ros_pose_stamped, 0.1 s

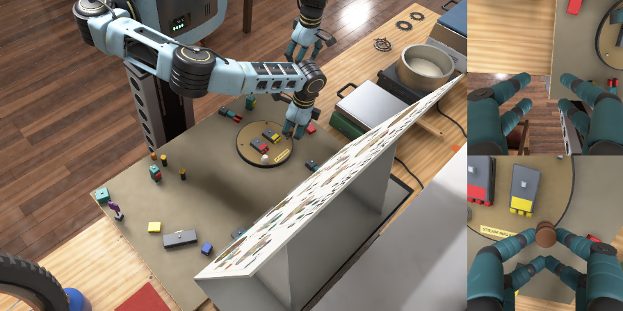R 468 98 931, 0 0 -100, -30 95 0, 17, tips 19 -15 130, 19 17 131, -19 5 126, -19 -5 126. L 343 239 1045, 0 0 -100, 4 -100 0, 34, tips 18 25 131, 19 -25 131, -19 -25 131, -19 25 131. Base. Camera 853 -526 1796, -42 40 -81, 67 74 2
right_pose: {position: {x: 0.4685, y: 0.0979, z: 0.9306}, orientation: {x: 0.152, y: -0.988, z: 0.000, w: 0.002}}
right_gripper: {position: 0.0165}
right_thumb: {thumb_x: 0.0190, thumb_y: -0.0154, thumb_z: 0.1297}
right_index: {index_x: 0.0186, index_y: 0.0174, index_z: 0.1305}
right_middle: {middle_x: -0.0186, middle_y: 0.0048, middle_z: 0.1261}
right_ring: {ring_x: -0.0186, ring_y: -0.0051, ring_z: 0.1259}
left_pose: {position: {x: 0.3426, y: 0.2388, z: 1.0448}, orientation: {x: -1.000, y: -0.018, z: -0.001, w: 0.001}}
left_gripper: {position: 0.0337}
left_thumb: {thumb_x: 0.0184, thumb_y: 0.0252, thumb_z: 0.1310}
left_index: {index_x: 0.0186, index_y: -0.0247, index_z: 0.1311}
left_middle: {middle_x: -0.0186, middle_y: -0.0247, middle_z: 0.1309}
left_ring: {ring_x: -0.0186, ring_y: 0.0249, ring_z: 0.1309}
base: {forward: 0.0000, left: 0.0000, turn_left: 0.000}

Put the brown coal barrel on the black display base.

right_pose: {position: {x: 0.4698, y: 0.0970, z: 0.9289}, orientation: {x: 0.152, y: -0.988, z: -0.003, w: 0.000}}
right_gripper: {position: 0.0018}
right_thumb: {thumb_x: 0.0181, thumb_y: 0.0102, thumb_z: 0.1169}
right_index: {index_x: 0.0186, index_y: -0.0210, index_z: 0.1060}
right_middle: {middle_x: -0.0186, middle_y: -0.0189, middle_z: 0.1102}
right_ring: {ring_x: -0.0186, ring_y: 0.0185, ring_z: 0.1101}
left_pose: {position: {x: 0.3427, y: 0.2387, z: 1.0448}, orientation: {x: -1.000, y: -0.018, z: -0.001, w: 0.001}}
left_gripper: {position: 0.0339}
left_thumb: {thumb_x: 0.0184, thumb_y: 0.0247, thumb_z: 0.1314}
left_index: {index_x: 0.0186, index_y: -0.0251, index_z: 0.1312}
left_middle: {middle_x: -0.0186, middle_y: -0.0251, middle_z: 0.1310}
left_ring: {ring_x: -0.0186, ring_y: 0.0252, ring_z: 0.1310}
base: {forward: -0.0001, left: 0.0000, turn_left: 0.000}
